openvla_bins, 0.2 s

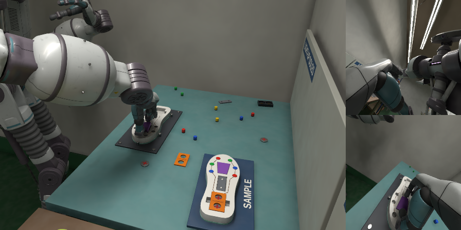R -88 39 951, -1 83 56, 29 -54 79, 24, tips 24 28 134, 25 88 135, 8 56 79. L -440 -406 1104, -78 29 -56, -53 19 83, 119, tips 21 13 152, 30 -130 154, 6 -130 154. Base. Camera 525, 1 -88 -48

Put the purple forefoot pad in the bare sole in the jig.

128 130 129 128 128 128 18 128 128 128 128 128 128 128 128 128 128 128 128 128 128 128 255 128 128 128 128 128 128 128 128 128 128 128 128
